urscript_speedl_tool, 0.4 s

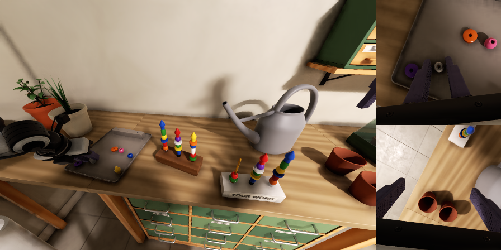R 418 120 192, 0 100 0, -24 0 97, 128. L -407 416 353, -12 87 48, 97 0 23, 28. Base. Head 6 35. Camera 448, 0 57 82, 100 0 0

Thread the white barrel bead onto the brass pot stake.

speedl(in_tool([0.000, 0.000, 0.000, 0.00, 0.00, 0.00]), a=5) # right
rq_move(0) # right
speedl(in_tool([-0.010, 0.000, 0.019, 0.00, 0.00, 0.00]), a=5) # left
rq_move(199) # left
set_base([0.000, 0.000, 0.000])
set_head([0.00, 0.00])
